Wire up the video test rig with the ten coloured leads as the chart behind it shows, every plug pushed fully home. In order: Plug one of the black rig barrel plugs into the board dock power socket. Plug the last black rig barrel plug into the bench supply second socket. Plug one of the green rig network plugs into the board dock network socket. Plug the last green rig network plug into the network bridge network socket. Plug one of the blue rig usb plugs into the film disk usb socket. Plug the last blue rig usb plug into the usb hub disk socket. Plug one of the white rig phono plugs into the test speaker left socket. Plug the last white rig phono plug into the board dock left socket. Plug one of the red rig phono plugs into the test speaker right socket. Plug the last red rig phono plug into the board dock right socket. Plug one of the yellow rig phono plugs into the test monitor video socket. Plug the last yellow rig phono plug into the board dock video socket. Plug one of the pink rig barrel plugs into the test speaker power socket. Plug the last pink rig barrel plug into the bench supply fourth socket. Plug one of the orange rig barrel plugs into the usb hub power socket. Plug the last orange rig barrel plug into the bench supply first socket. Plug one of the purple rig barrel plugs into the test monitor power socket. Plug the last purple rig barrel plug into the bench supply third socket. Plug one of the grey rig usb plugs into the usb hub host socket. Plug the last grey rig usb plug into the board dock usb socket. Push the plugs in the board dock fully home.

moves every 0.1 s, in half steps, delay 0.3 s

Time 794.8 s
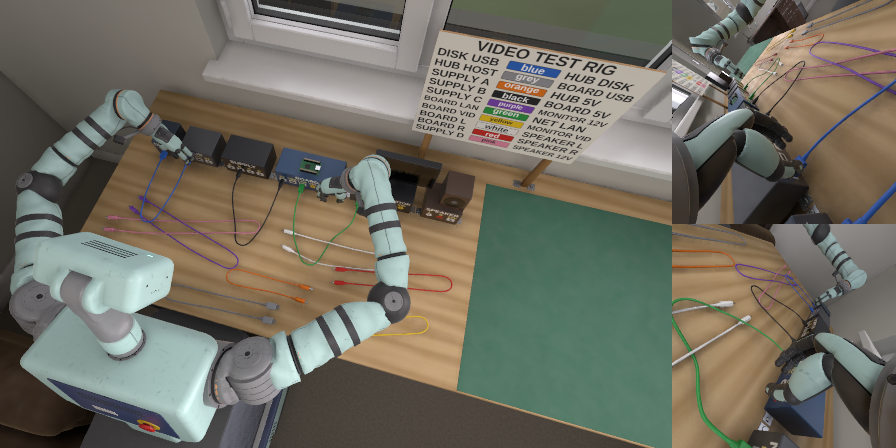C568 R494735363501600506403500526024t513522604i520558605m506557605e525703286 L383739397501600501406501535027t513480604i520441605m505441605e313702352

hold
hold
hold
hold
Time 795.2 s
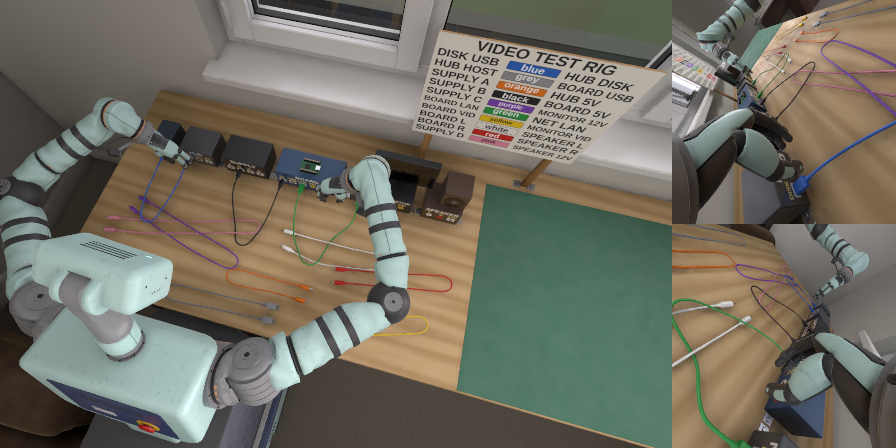C568 R494735363501600506403500526024t513522604i520558605m506557605e525703286 L384735392501600506404500526027t513480604i520441605m505441605e309701350

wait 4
L499498498
hold
L499498498
hold
hold
B500498500
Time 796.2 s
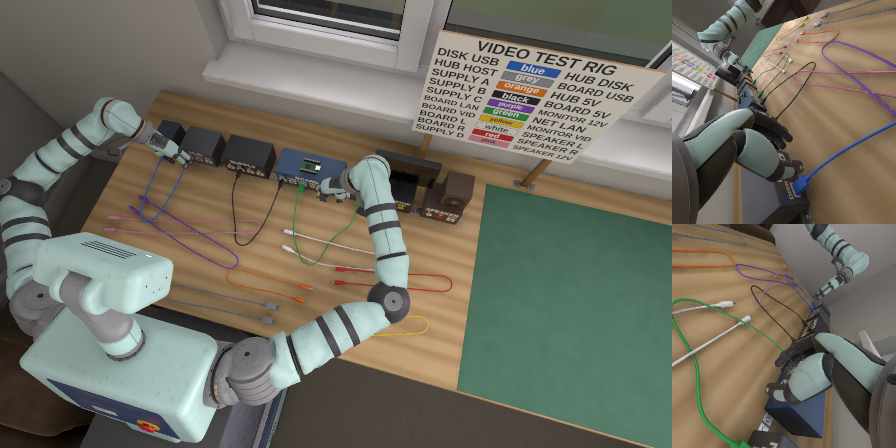C568 R494735363501600506403500526024t513522604i520558605m506557605e525703286 L384736393502600505404500526027t513480604i520441605m505441605e309701350

B500493500
B500487500
B500479500
B500471501
B500465501
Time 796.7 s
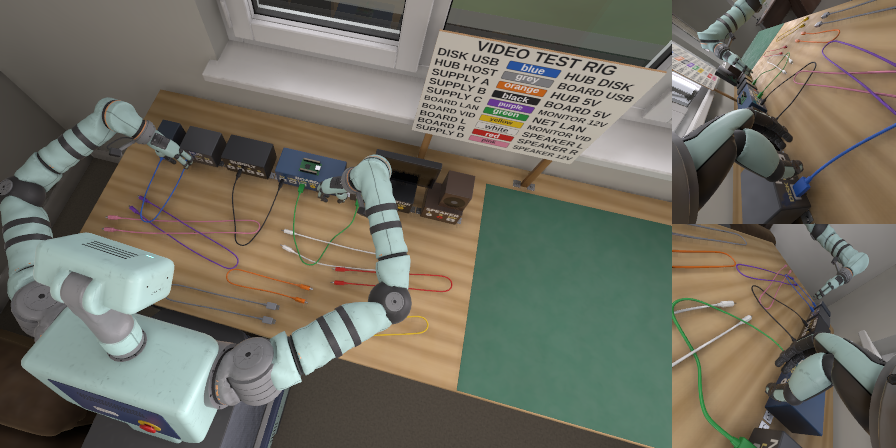C568 R496735363501600506403500526024t513522604i520558605m506557605e528703285 L386736392502600505404501526027t513480604i520441605m505441605e312701349

B501459500
B501453500
B500448501
B500443501
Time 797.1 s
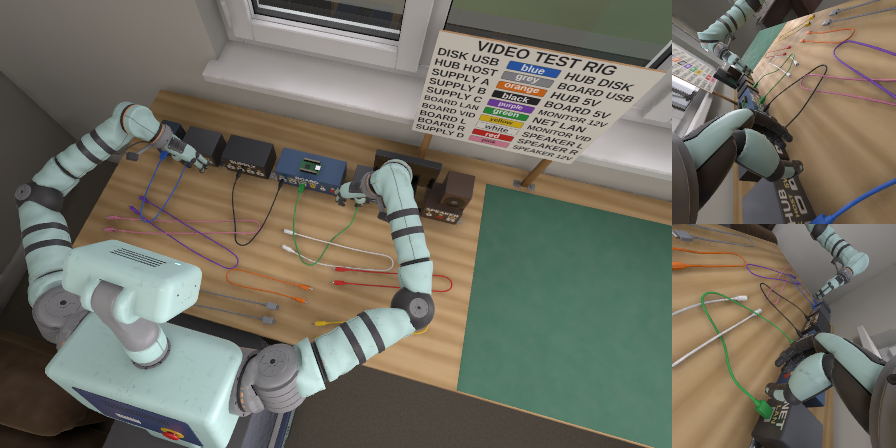C568 R511735359501600506403500526024t513522604i520558605m506557605e542703281 L401736388502600505404500526027t513480604i520441605m505441605e326701345

B500439501
B500435501
B501432501
B501431501
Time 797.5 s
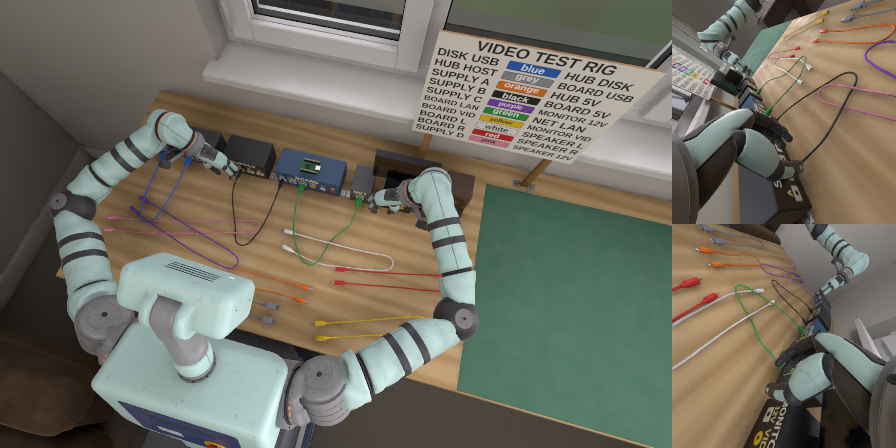C568 R535735353501600506403500526024t513522604i520558605m506557605e566703275 L425736382502600505403500526027t513480604i520441605m505441605e350701338

B500430500
B500430500
B501431501
B501432501
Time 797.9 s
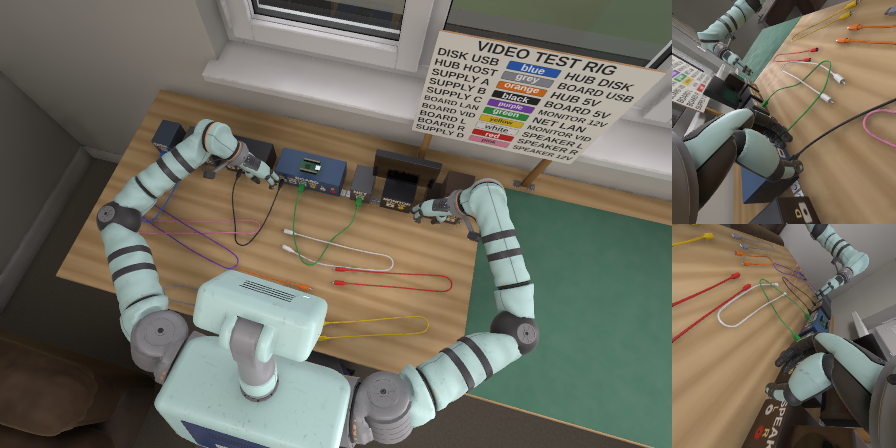C568 R565735346501600506403500525024t513522604i520558605m506557605e596703268 L455736374502600505403500526027t513480604i520441605m505441605e380701331

B500433501
B500436501
B500440501
B500445501
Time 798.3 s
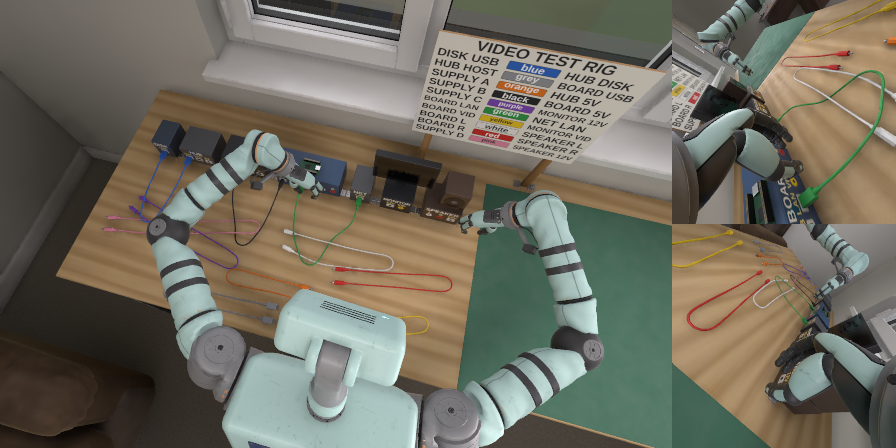C568 R594735338501600506403499525024t513522604i520558605m506557605e625703261 L484736367501600505403500526027t513480604i520441605m505441605e409701323

B501449501
B501454500
B500460500
B500467501
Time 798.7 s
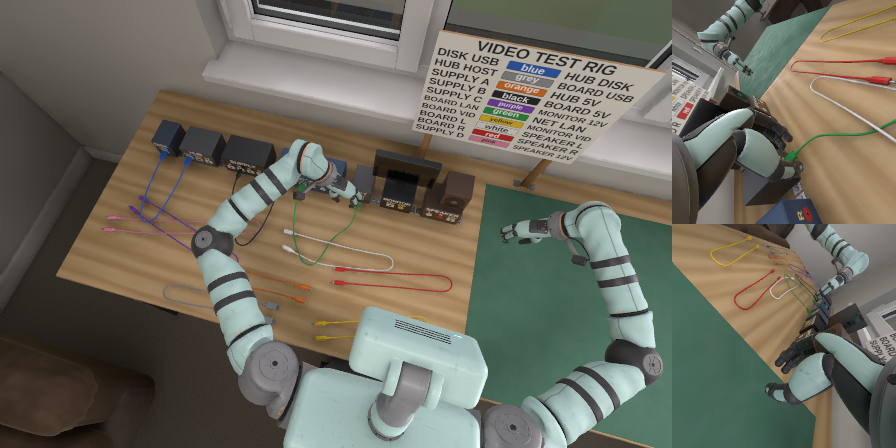C568 R618735332501600506403499525024t513522604i520558605m506557605e650703255 L508735360501600505403500525027t513480604i520441605m505441605e433701316

B500473501
B500480500
B500488500
B500495500
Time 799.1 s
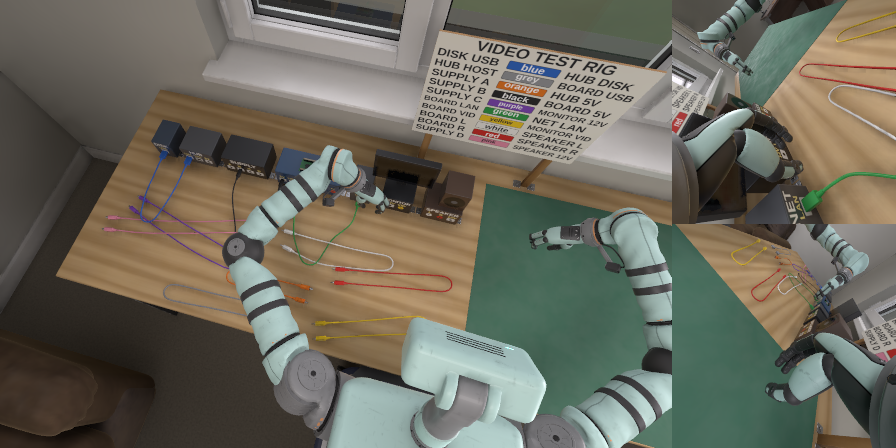C568 R633735329501600506403499525024t513522604i520558605m506557605e665703252 L523735356501600505403500525027t513480604i520441605m505441605e448701312

hold
hold
hold
hold
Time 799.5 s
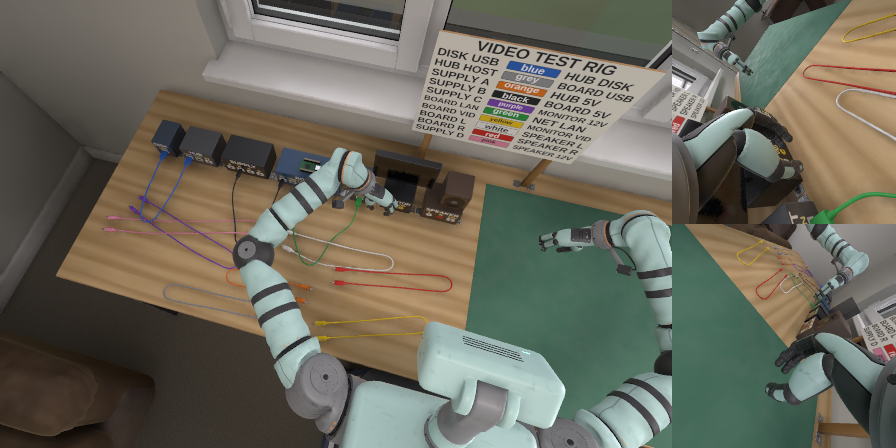C568 R636735328501600506403500525024t513522604i520558605m506557605e668703251 L526736356501600505403500525027t513480604i520441605m505441605e451701312

L497490481
L490484463
L484476446
L480470432
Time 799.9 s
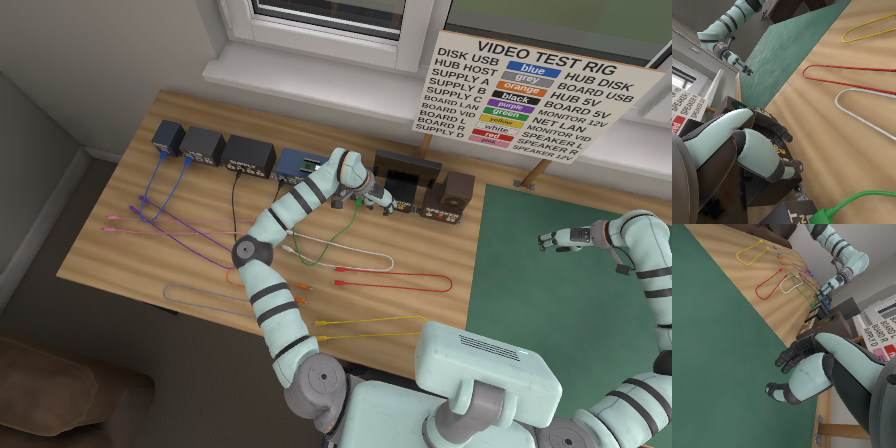C568 R636735328501600506403500525024t513522604i520558605m506557605e668703251 L525735354501600505403500525027t513480604i520441605m505441605e450701311

L477464417
L477462410
L477466417
L480470429
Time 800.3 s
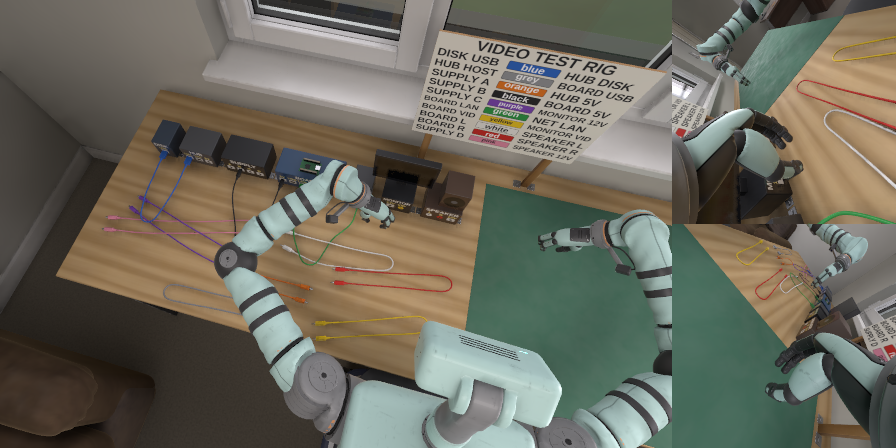C568 R636735328501600506403500525024t513522604i520558605m506557605e668703251 L521729340502600506403500525027t513480604i520441605m505441605e440697304

L484476443
L488482460
L494488480
L499494491
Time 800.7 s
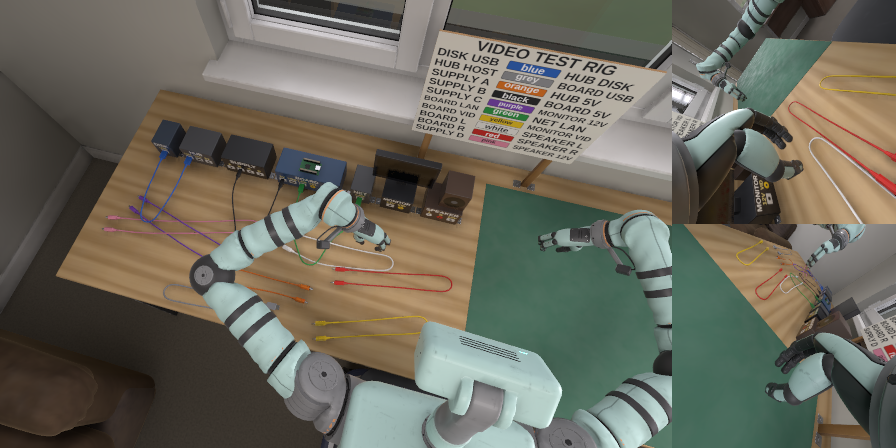C568 R636735328501600506403500525024t513522604i520558605m506557605e668703251 L517723324501600506403500525027t513480604i520441605m505441605e432692296

hold
hold
hold
hold
hold
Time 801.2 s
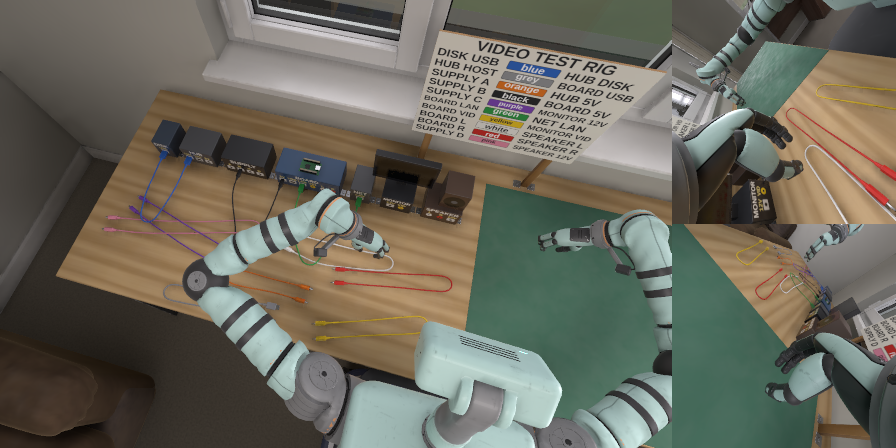C568 R636735328501600506403500525024t513522604i520558605m506557605e668703251 L517722322502600505403500525027t513480604i520441605m505441605e431691295

hold
L501496497
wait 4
L503494498499502496500
L509488496498502487500
L517482494499504477500
L523474495498504468500
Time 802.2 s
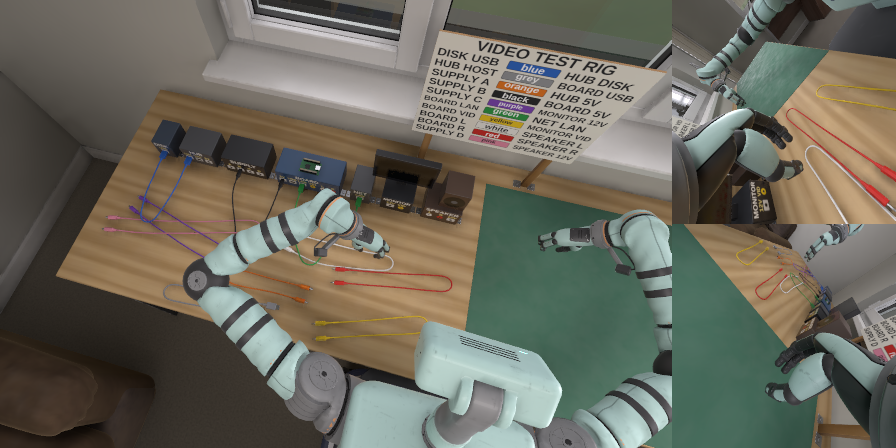C568 R636735328501600506403500525024t513522604i520558605m506557605e668703251 L517721322503600505403502526027t513480604i520441605m505441605e431692295

L527462497497502459500e489514490
L528450503498498449500e486512485
L527438511499490443500e485516484
L521426525500482438500e484520482
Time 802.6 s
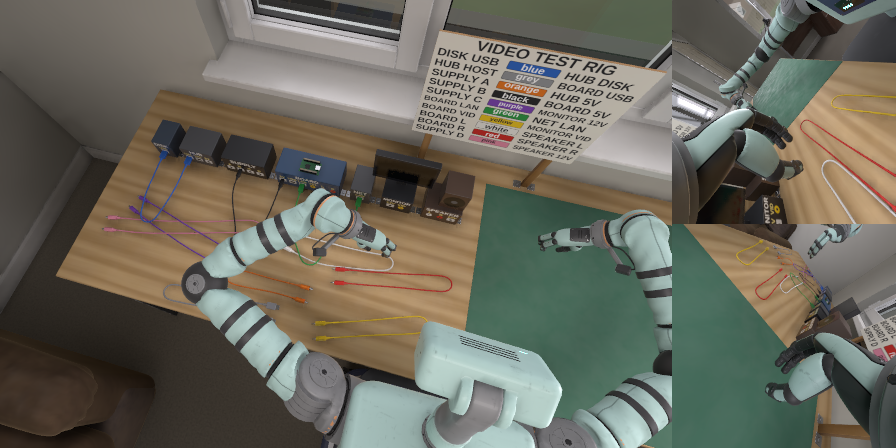C568 R636735328501600506403500525024t513522604i520558605m506557605e668703251 L523716321527596503407525528027t513480604i520441605m505441605e429694293

L508416542501472435500e480518477
L492412560501460435500e482516476
L472416578498450439500e481516474
L450424595496438446500e484512475
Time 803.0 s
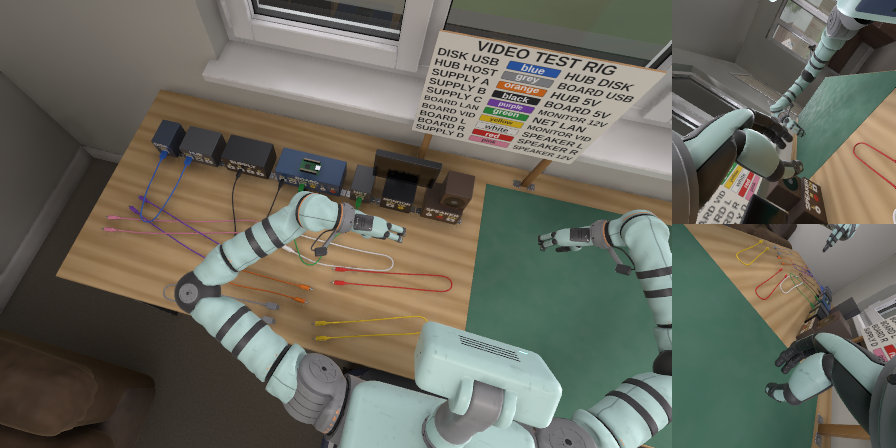C568 R636735328501600506403500525024t513522604i520558605m506557605e668703251 L529699327565575510425563517027t513480604i520441605m505441605e425696288

L427444605489428457500e482512473
L406472609482422469500e482510473
L390500603475420480500e484502472
L382524587468424495500e485498474
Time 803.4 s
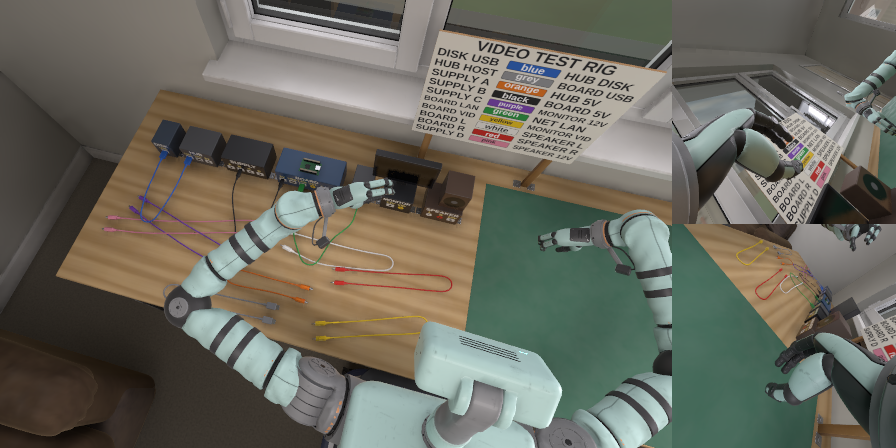C568 R636735328501600506403500525024t513522604i520558605m506557605e668703251 L519683349578547542454588486027t513480604i520441605m505441605e420697281

Re498502504 L385548565459432507500e489498479
Re498502504 L391562538453440516500e491494479
L402576514449450521500e494494483
L415578491445464526500e494488483
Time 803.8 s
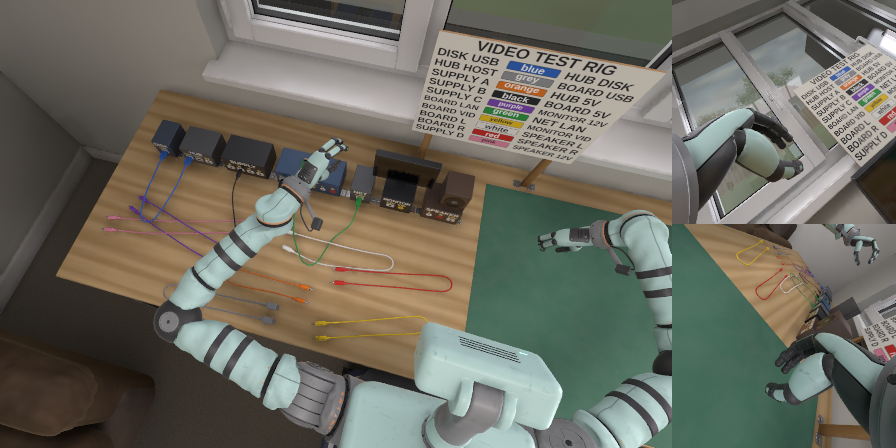C568 R636735328501600506403500525024t513522604i520558605m506557605e667702251 L493688369550556566479582446027t513480604i520441605m505441605e417696274

L430576469444476527500e498478487
L444570455445486526500
L457560449448494527500
L469546446453502523500
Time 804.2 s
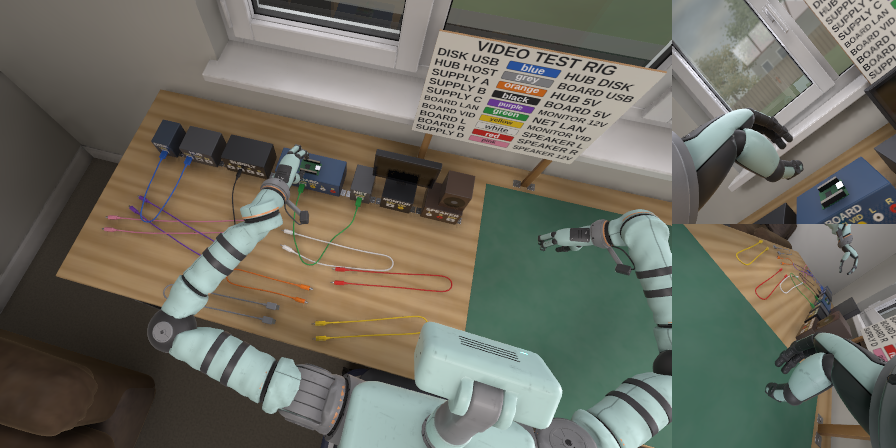C568 R636735328501600506403500525024t513522604i520558605m506557605e668703251 L473706368520586547487550414027t513480604i520441605m505441605e415695270

L478536445459506517500
L483526452467506515500e503474498
L489516462474508512500
L494508473481506508500
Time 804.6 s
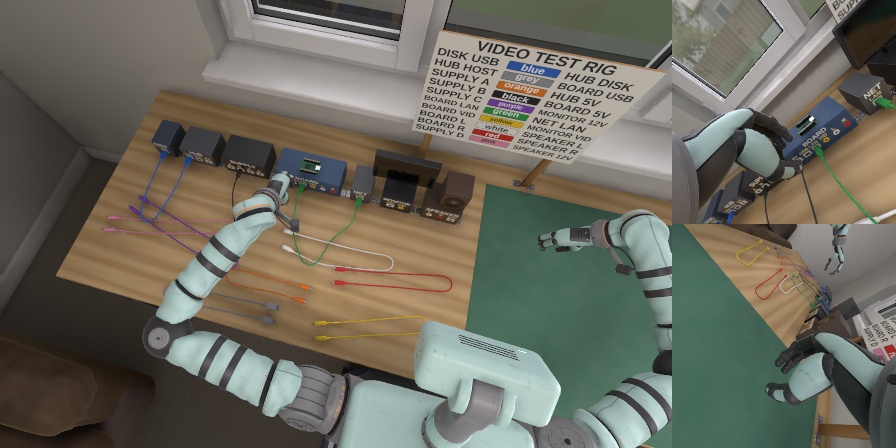C568 R636735328501600506403500525024t513522604i520558605m506557605e668703251 L465719356506599515481516403027t513480604i520441605m505441605e414694268

L497504485
L500500493496502501500
L499496496
hold
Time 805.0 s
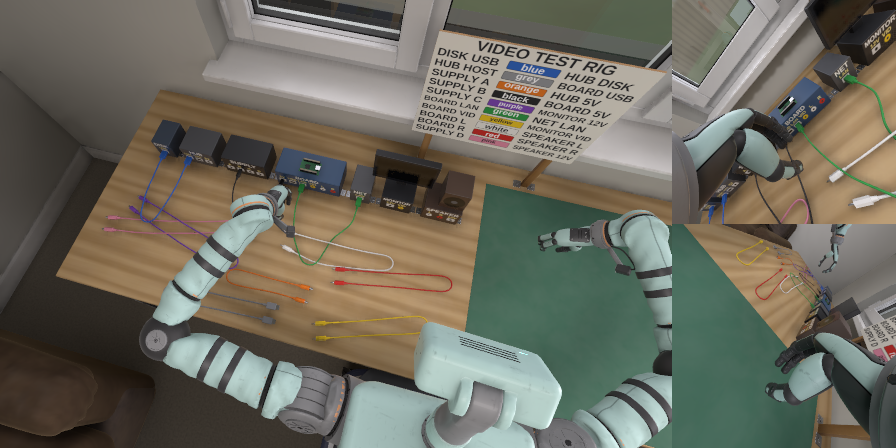C568 R636735328501600506403500525024t513522604i520558605m506557605e667703251 L463722350500600501477501403027t513480604i520441605m505441605e414692267

hold
L501518497t500497500i500503500m500503500
L501542497t500498500i500501500m500501500
L501560497t501491498i500503499m500503499
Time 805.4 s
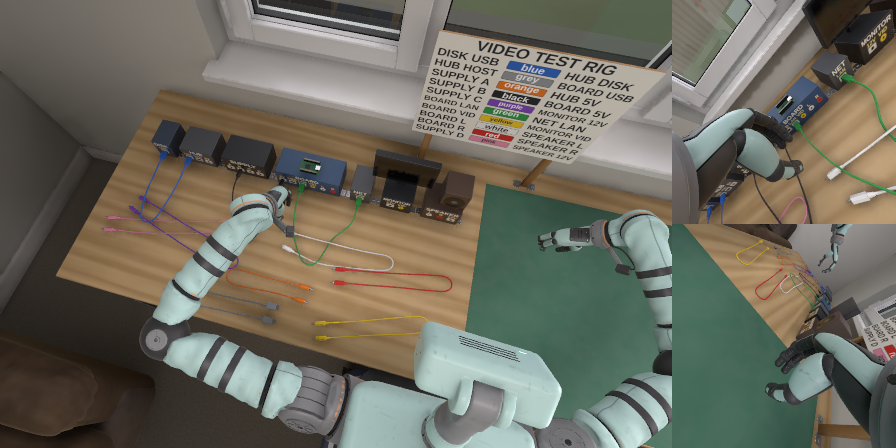C568 R636735328501600506403500525024t513522604i520558605m506557605e667703251 L463722349500600500476500403027t513480604i520441605m505441605e415691267

L501570497t500501500i500500501m501500500
L499562496501498502500t500494499i500503500m500503500
L499544496t499502501i500500501m500500501
L499520496502500499500t500498500i500502500m500501500
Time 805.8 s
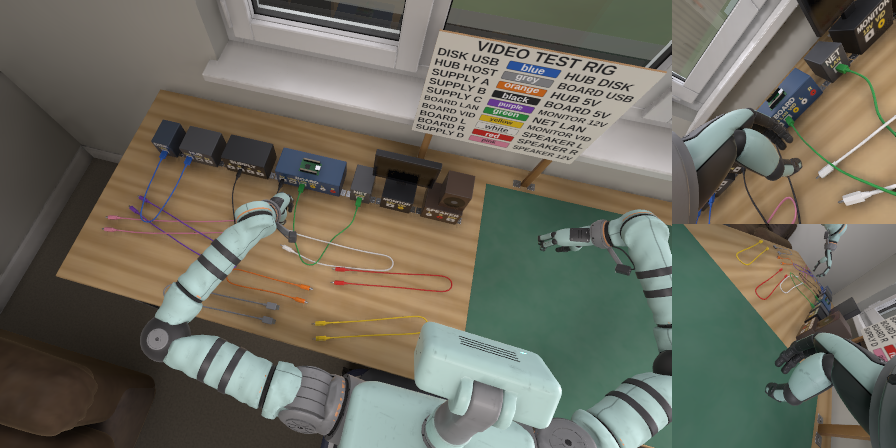C568 R636735328501600506403500525024t513522604i520558605m506557605e668703251 L464735349500600500477500403019t513475603i520443605m505443604e414694267

Lt501491498i499505499m500504499
Lt500502501i500501500m500501500
L501496497i500499500
Lm500498501
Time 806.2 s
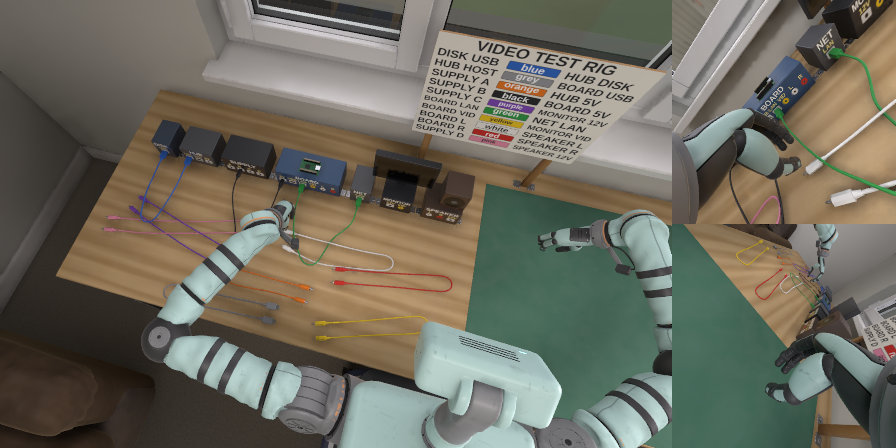C568 R636735328501600506403500525024t513522604i520558605m506557605e667703251 L464742349500600500477500403016t513474604i520445605m505445605e414695266

hold
Lt500501500
hold
hold
L512506490500502500500t500497500m500501500
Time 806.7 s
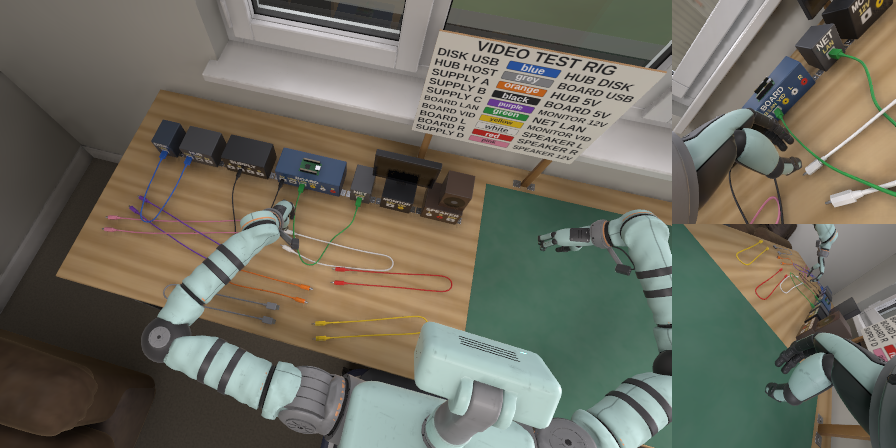C568 R636735328501600506403500525024t513522604i520558605m506557605e667703251 L464742349500600500477500403020t513477605i520444605m505444605e414695266

L527516482500504500500t501492498i500503499m500503499
L536518479500504500500t500497500i500502500m500502500
L538520478500504500500t500495499i500502500m500502500
L528522481t500491497i499504499m500505498e516458518
L519522485500502500500t499500500i500501500m500501500
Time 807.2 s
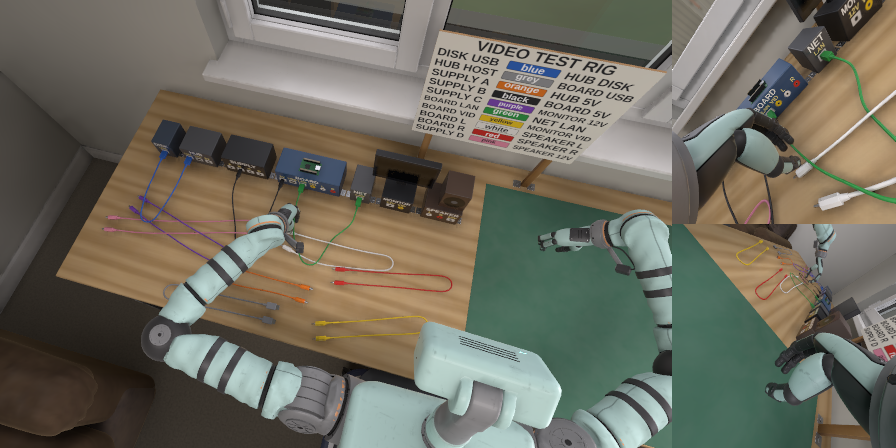C568 R636735328501600506403500525024t513522604i520558605m506557605e668703251 L469745347500600500475500403013t513472604i520446605m505446605e414693268

L511522491t500504501
L501522494
L497518495t500504501
L498512497e525456517
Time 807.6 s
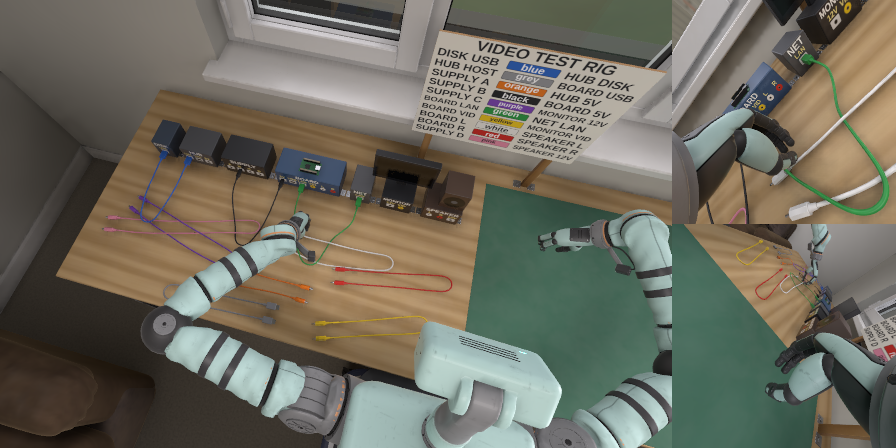C568 R636735328501600506403500525024t513522604i520558605m506557605e668703251 L474751345499600500474500404009t513470603i520448605m505448605e418685271

L497504495e517472511
Le509486506
L497496495
hold
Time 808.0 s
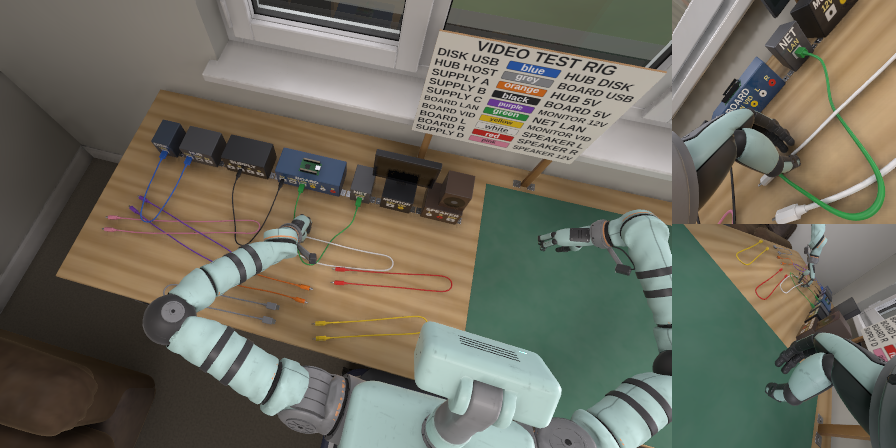C568 R636735328501600506403500525024t513522604i520558605m506557605e668703251 L474755345499600500474500404013t512474604i520447605m505448605e421678274

hold
Lt500501500
hold
hold
Lt500496500i500504500m500505500
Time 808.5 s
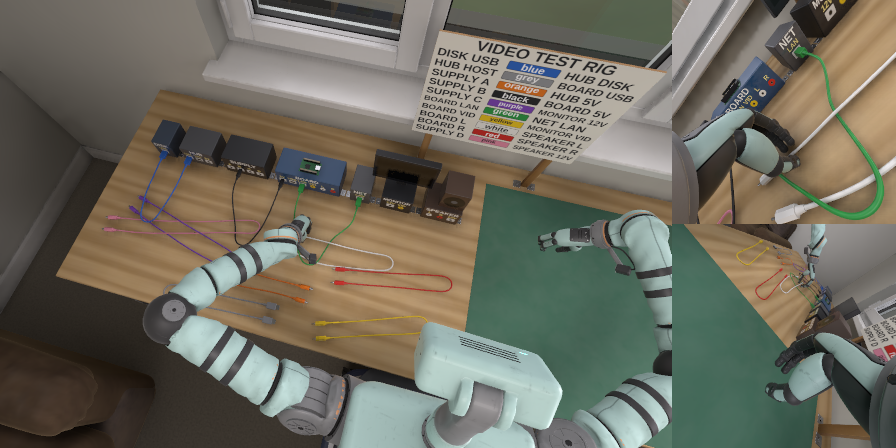C568 R636735328501600506403500525024t513522604i520558605m506557605e667703251 L474755345500600500474500404013t512474604i520447605m505448605e422677274

hold
Li500504500m500505500
Lt500495500i500504500m500505500
Lt500495500i500504500m500505500
Lt500495500i500505500m500505500
Lt500494500i500505500m500505500
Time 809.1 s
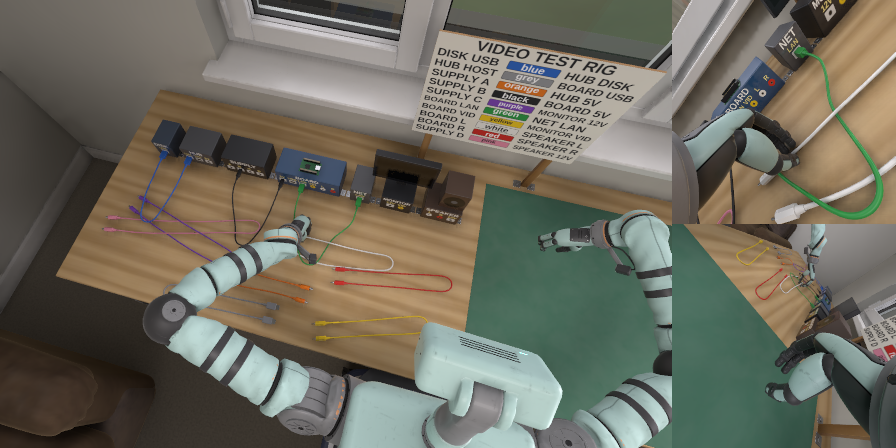C568 R636735328501600506403500525024t513522604i520558605m506557605e667703251 L474755344500600500474500404006t512471605i520452605m505453605e422677274

Lt500493500i500505500m500506500
Lt500492499i500506499m500506499
Lt500493499i500504499m500503499
Lt501488496i499504498m499505497
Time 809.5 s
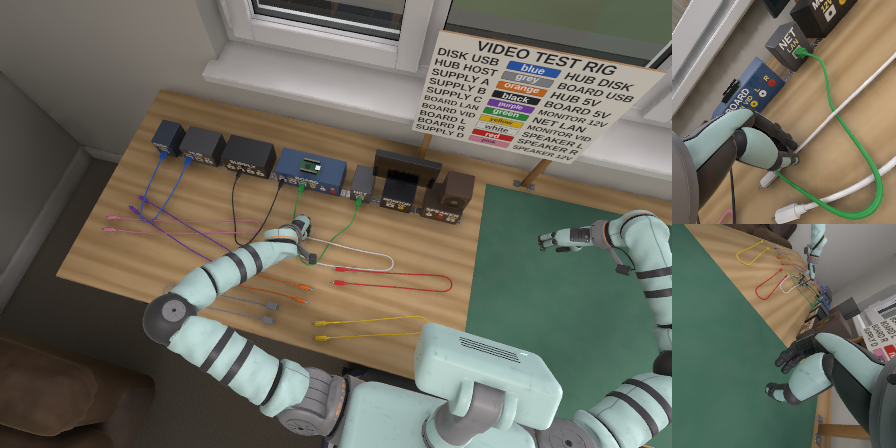C568 R636735328501600506403500525024t513522604i520558605m506557605e667703251 L474755345500600500473500404000t512469606i520456606m506457607e422677274

Lt501483495i498505498m499507496
L503498493m499508496
L511496491i498505498
L520494490
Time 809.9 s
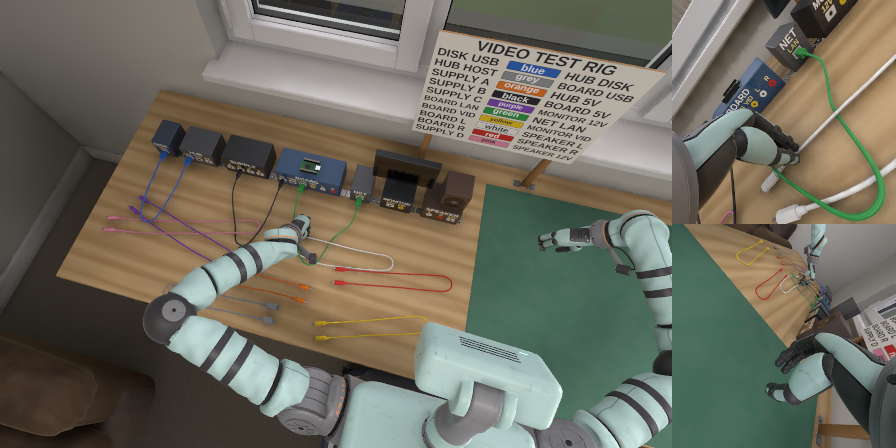C568 R636735328501600506403500525024t513522604i520558605m506557605e667703251 L474755345500600500473500404000t513469606i521459605m506458607e422677274

L527494490
L532496491
L534496490
L534496490
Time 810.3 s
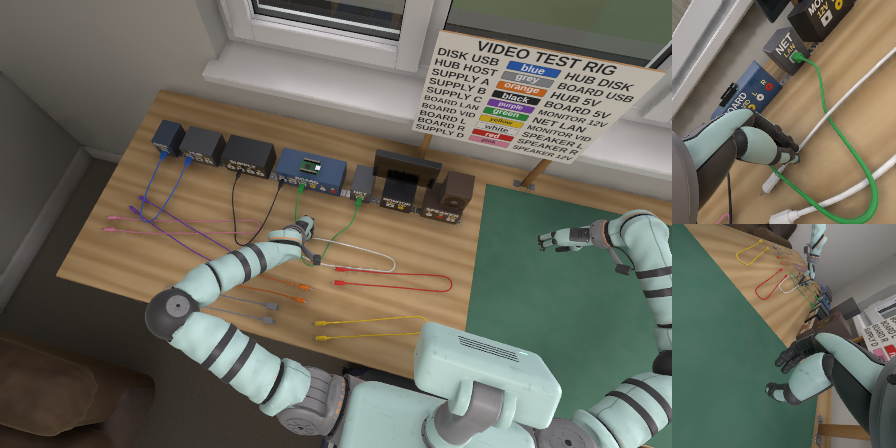C568 R636735328501600506403500525024t513522604i520558605m506557605e667703251 L478754343500600500474500404000t513468606i520460605m507458607e425673276

L532496491
L524496494
L511496495
hold
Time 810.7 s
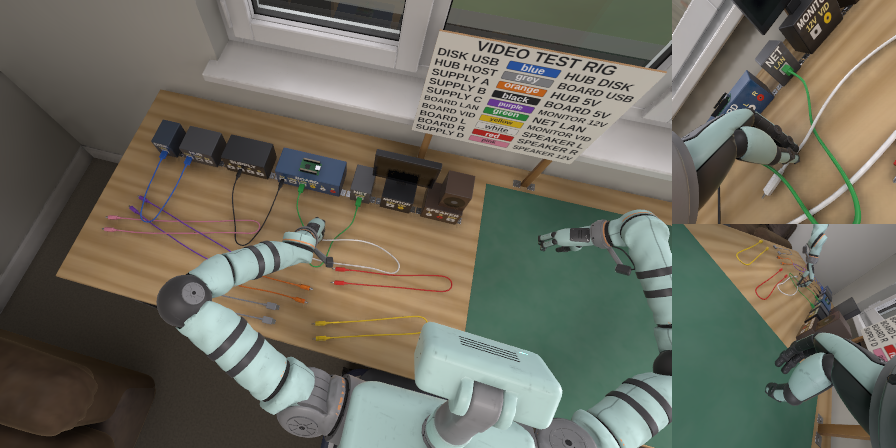C568 R636735328501600506403500525024t513522604i520558605m506557605e667703251 L486754342499600500474500404000t513468606i520460605m507458607e432668281

hold
hold
hold
hold
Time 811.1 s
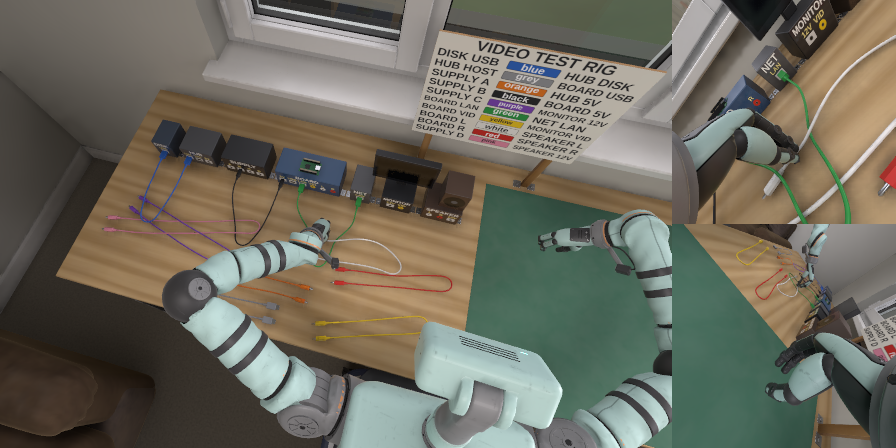C568 R636735328501600506403500525024t513522604i520558605m506557605e667703251 L487754342500600500474500404000t513468606i520460605m507458607e433667282

hold
L501496509500520500500
L500496519500540500500
L500496519500538500500
L500496514500532500500e543472518
L500498512500530500500e538480518
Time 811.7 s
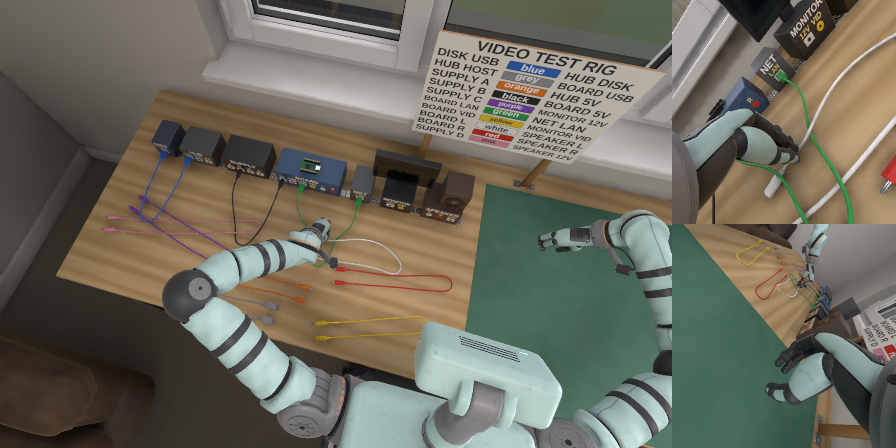C568 R636735328501600506403500525024t513522604i520558605m506557605e667703251 L488754343500600500463500407000t513468606i520460605m507458607e435665282

L500498514502534499500e482534509
L495498515503540501500
L489496512500544500500
L487496513500546500500
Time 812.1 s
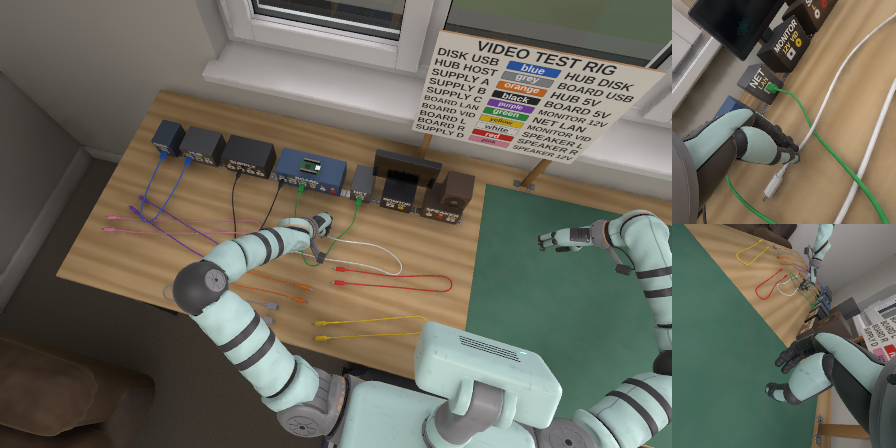C568 R636735328501600506403500525024t513522604i520558605m506557605e668703251 L488754347499600500441500419000t513468606i520460605m507458607e437665285

L494496506502534499500
L500496500
L501496497500504500500
hold
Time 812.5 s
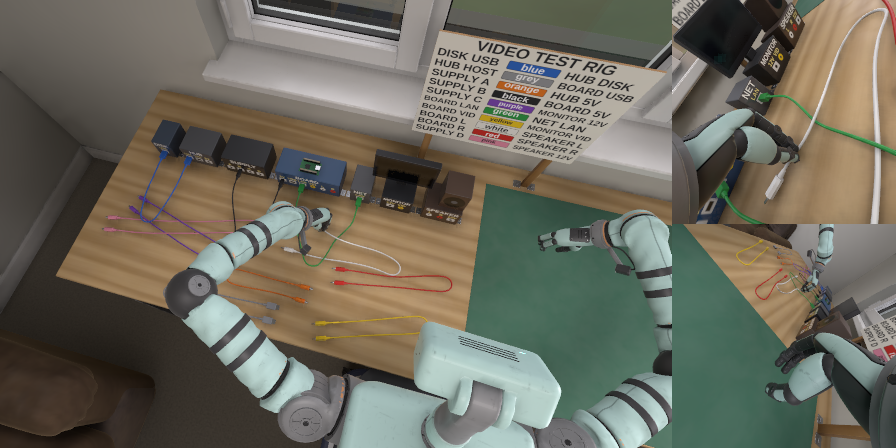C568 R635735328501600506403500525024t513522604i520558605m506557605e668703251 L486754351499600500418500442000t514467606i520461604m507458607e431676285

hold
hold
hold
Lm498507496
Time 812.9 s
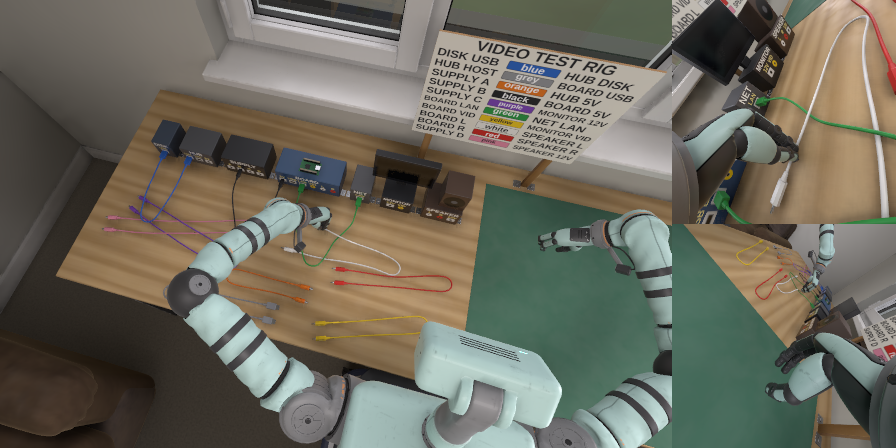C568 R636735328501600506403500525024t513522604i520558605m506557605e668703251 L486754351500600500416500445000t513466606i520461604m507458607e431676285

Lt500494498i500497501m498501498
Lt500505499i501490502m499492499
Lt500511499i501486501m500487499
Lt500513499i501486501m499488499
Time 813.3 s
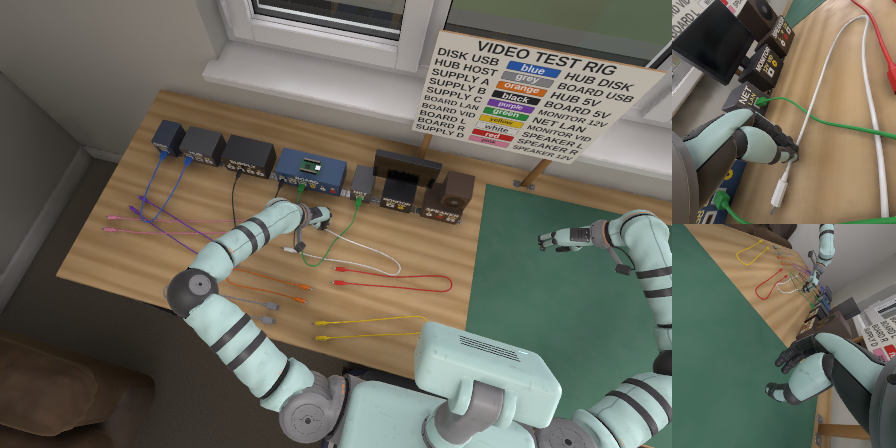C568 R636735328501600506403500525024t513522604i520558605m506557605e668703251 L486754351500600500416500445000t513466606i520460605m507457607e431676285

Lt499509499i499487499
Li499490499m499497500
Lt500501500
L499492498500498500500i500498500
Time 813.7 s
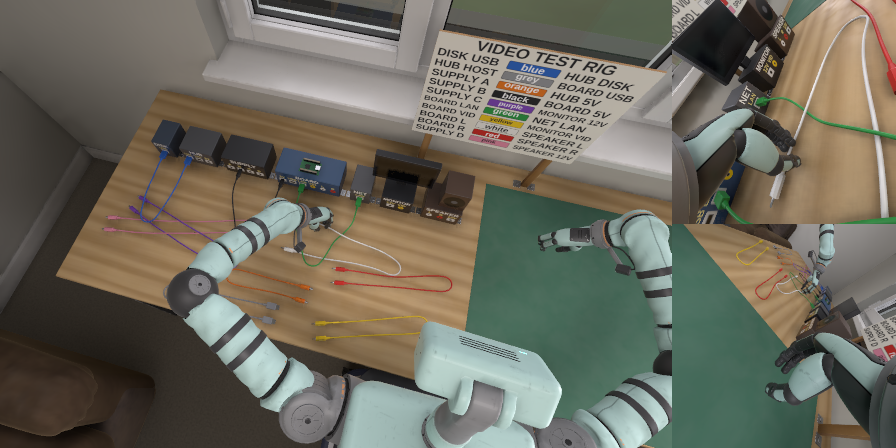C568 R636735328501600506403500525024t513522604i520558605m506557605e668703251 L486754351500600500416500445018t513476605i520446606m505445605e431676285

L499476498i500501500
L492462503500490500500i500502501
L477462515500468500500i500503501
L464468526500452500500
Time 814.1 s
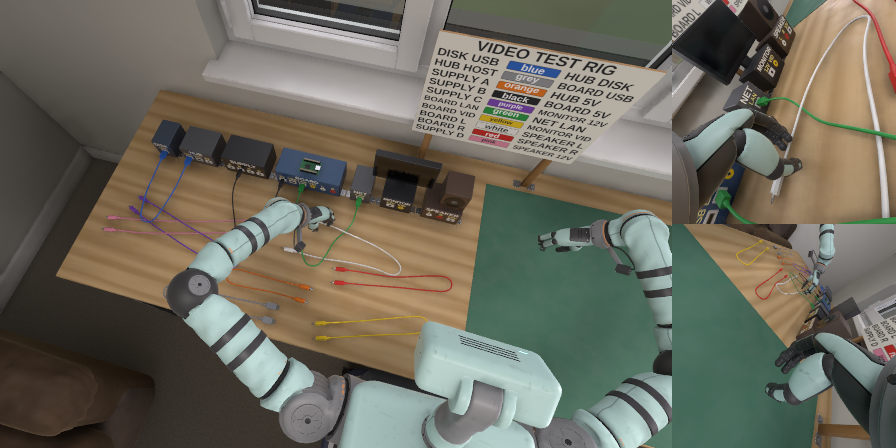C568 R636735328501600506403500525024t513522604i520558605m506557605e668703251 L486752351500600500417500444023t513477604i520441605m505444606e430676284

L463474527500450500500
L469480522500458500500
L483486511503478501500
hold
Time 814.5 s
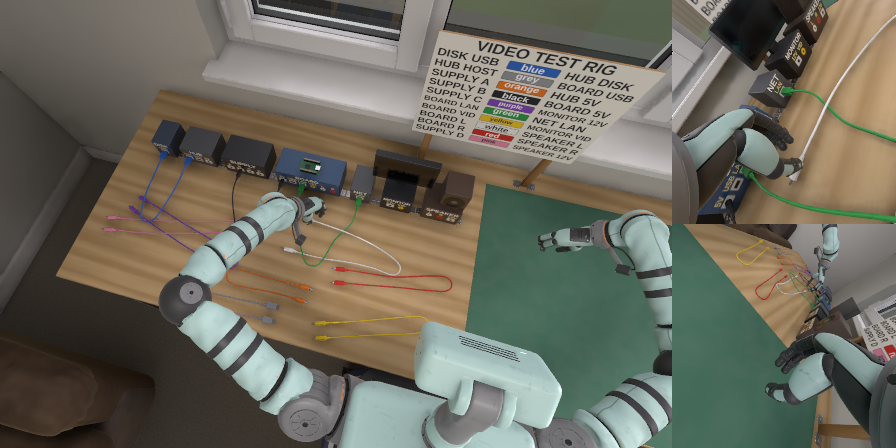C568 R636735328501600506403500525024t513522604i520558605m506557605e668703251 L479746356500600500437500422021t513477605i520444606m505444606e429673281

hold
L501498497500500500500
hold
hold
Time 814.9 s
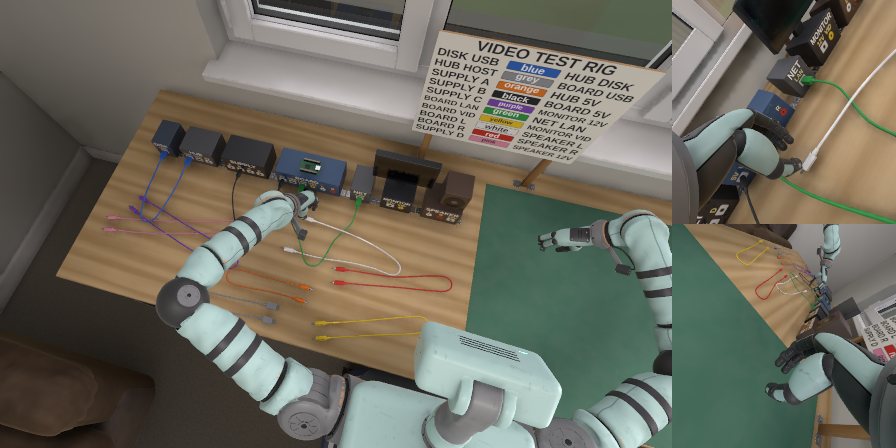C568 R636735328501600506403500525024t513522604i520558605m506557605e668703251 L477745358500600501445501416021t513477605i520444606m505444606e428673280

hold
hold
hold
L501496494
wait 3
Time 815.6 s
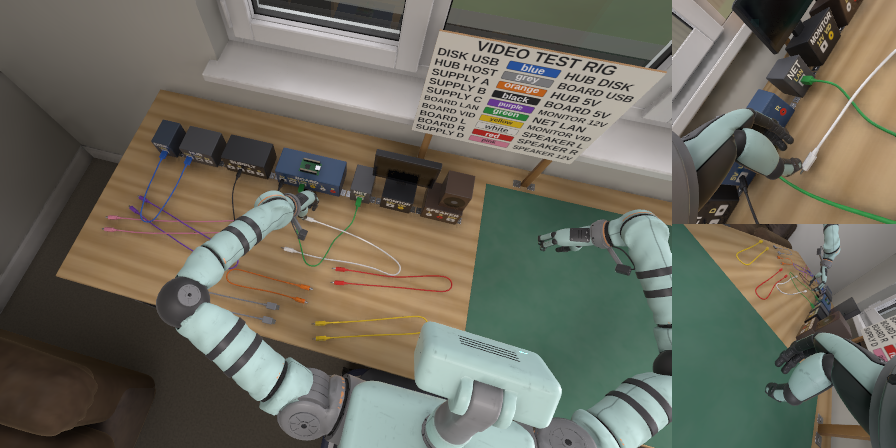C568 R636735328501600506403500525024t513522604i520558605m506557605e668703251 L477745358500600501445501416021t513477605i520444606m505444606e428673280

Le501506504
Le498512504
Le496516505
hold
Le500510507
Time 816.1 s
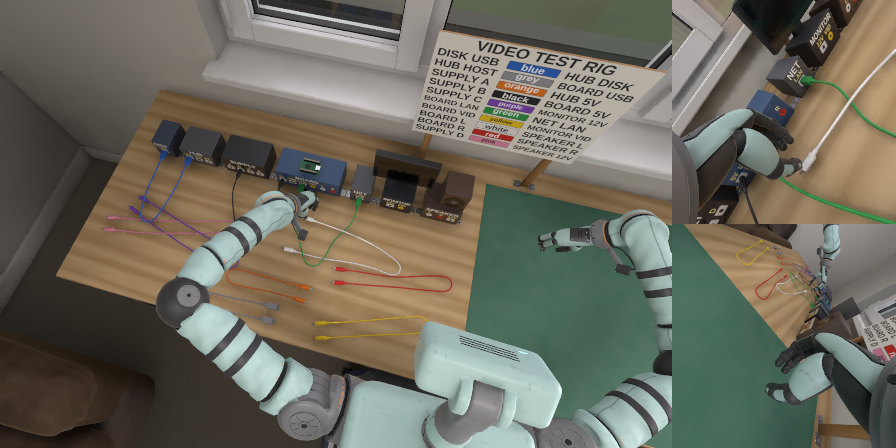C568 R636735328501600506403500525024t513522604i520558605m506557605e668703251 L477745358500600501445500416021t513477605i520444606m505444606e427674280

L501496497500500500500e496516505
hold
hold
L501496497
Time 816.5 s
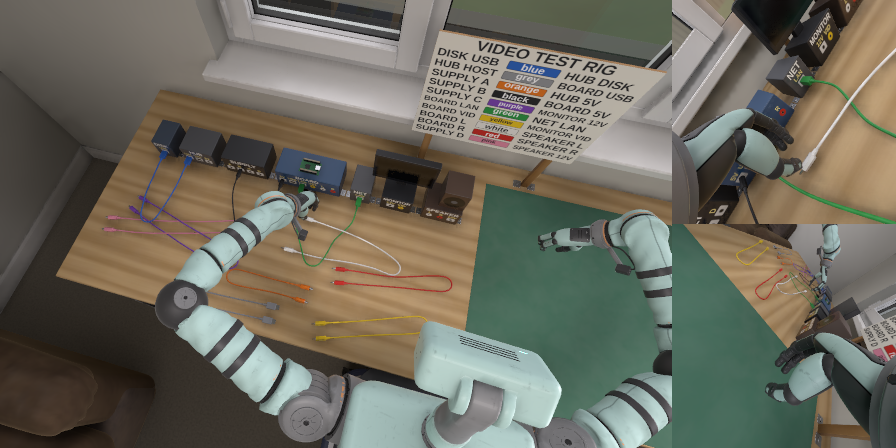C568 R636735328501600506403500525024t513522604i520558605m506557605e668703251 L477745358500600501445500416021t513477605i520444606m505444606e426678280

hold
hold
L501480497
L501462497
L501446497
